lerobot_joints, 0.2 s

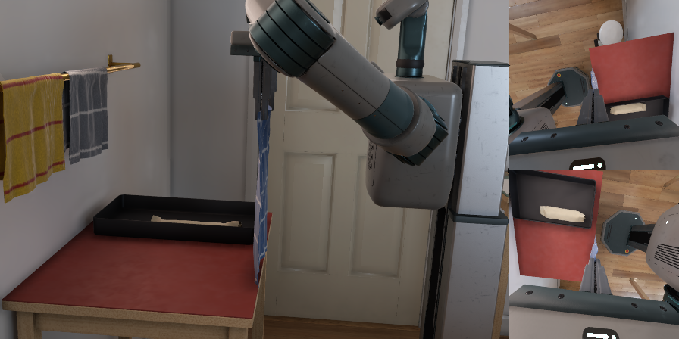R joints 133 8 -91 105 133 -84 5, 381 77 381, -1 0 -100, -100 0 1, 2. L joints 127 50 -83 125 131 -103 -8, 382 232 382, 0 1 -100, 100 -1 0, 2. Torso joints 626. Base. Camera 275 1408 539, 10 -97 -23, -99 -11 3
{"right_j1.pos": 133.5, "right_j2.pos": 7.5, "right_j3.pos": -91.3, "right_j4.pos": 105.1, "right_j5.pos": 133.2, "right_j6.pos": -83.8, "right_j7.pos": 4.6, "right_grip.pos": 1, "left_j1.pos": 126.9, "left_j2.pos": 49.7, "left_j3.pos": -83.0, "left_j4.pos": 125.4, "left_j5.pos": 130.6, "left_j6.pos": -103.4, "left_j7.pos": -8.3, "left_grip.pos": 1, "t1.pos": 625.6, "forward.pos": 0.0, "left.pos": 0.0, "turn_left.pos": 0.0}

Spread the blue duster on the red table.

{"right_j1.pos": 133.4, "right_j2.pos": 7.9, "right_j3.pos": -91.3, "right_j4.pos": 105.3, "right_j5.pos": 133.3, "right_j6.pos": -83.9, "right_j7.pos": 4.5, "right_grip.pos": 0, "left_j1.pos": 126.9, "left_j2.pos": 49.5, "left_j3.pos": -83.0, "left_j4.pos": 125.4, "left_j5.pos": 130.7, "left_j6.pos": -103.3, "left_j7.pos": -8.1, "left_grip.pos": 0, "t1.pos": 625.6, "forward.pos": 0.0, "left.pos": -0.1, "turn_left.pos": 0.0}
